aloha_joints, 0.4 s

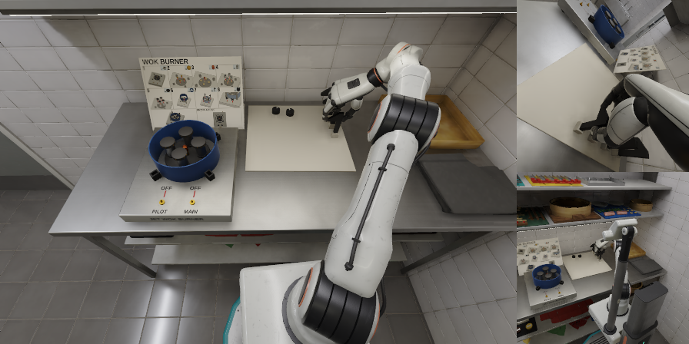R joints 31 53 51 6 104 -158, 717 -238 111, 20 -2 -98, 9 100 0, 30, tips 21 30 176, 21 102 178, 9 61 100, -14 57 90, -30 56 80. Torso joints 512. Base. Camera 17 148 711, 60 -6 -80, -10 -100 0
[0.541, 0.917, 0.884, 0.096, 1.815, -2.760, 0.22, 0.021, 0.030, 0.176, 0.021, 0.102, 0.178, 0.009, 0.061, 0.100, -0.014, 0.057, 0.090, -0.030, 0.056, 0.080, 0.512, 0.000, 0.000, 0.000]

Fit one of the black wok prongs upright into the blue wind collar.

[0.541, 0.913, 0.878, 0.092, 1.825, -2.759, 0.11, 0.022, 0.047, 0.173, 0.024, 0.085, 0.175, 0.009, 0.061, 0.093, -0.014, 0.058, 0.083, -0.030, 0.058, 0.075, 0.512, 0.000, 0.000, 0.000]
